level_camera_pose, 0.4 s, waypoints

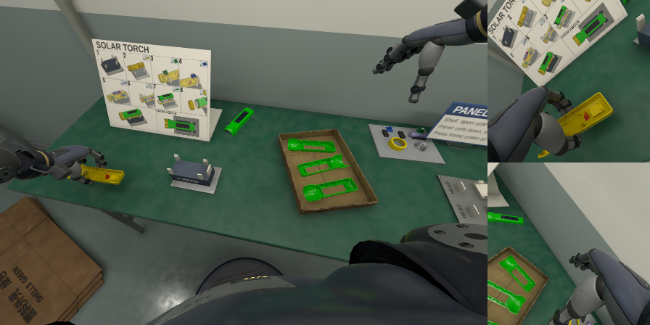R 349 239 392, 0 100 0, -22 0 98, 96, tips 15 -12 123, 21 106 124, 4 106 125, -13 107 122, -28 104 102. L -448 473 291, -6 100 1, -12 0 -99, 37, tips 15 -20 124, 24 -72 125, 7 -72 125, -10 -41 57, -21 -41 52. Base. Head -13 55. Camera 534, 0 82 57, 100 0 0
R587560348500600500478500598096t500500500i500500500m500500500r500500500l500500500 L388618323494600501488500401037t500500500i500500500m500500500r500500500l500500500 B500500500 E500500

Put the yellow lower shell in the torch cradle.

L406602325494600501489500401023t501483497i499509498m500509497r500498499l500499499
